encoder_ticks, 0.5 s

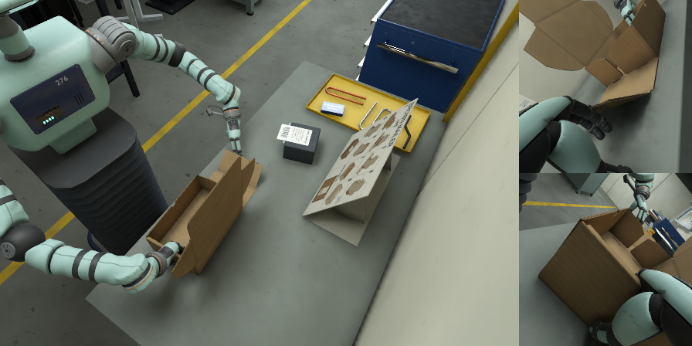R joints 52 20 -34 58 108 -93 -47, 512 -56 839, -1 6 -100, -18 98 6, 5, tips 13 31 103, 17 48 104, 4 49 104. L joints -13 49 4 108 96 -51 -31, 379 362 844, 23 -17 -96, -78 56 -28, 45, tips 13 -11 105, 17 -67 106, 3 -68 105. Torso joints 290. Base. Camera 926 -173 1773, -36 45 -81, 77 64 1
2635,2271,1660,2708,3272,992,1511,5,13,31,103,17,48,104,4,49,104,1903,2609,2092,3276,3140,1471,1699,45,13,-11,105,17,-67,106,3,-68,105,290,0,0,2048

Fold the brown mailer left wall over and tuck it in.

2632,2264,1661,2693,3270,997,1496,1,14,43,99,17,42,102,4,47,104,1967,2564,2098,3272,3322,1416,1542,45,13,-11,105,18,-68,106,4,-67,105,288,0,0,2048
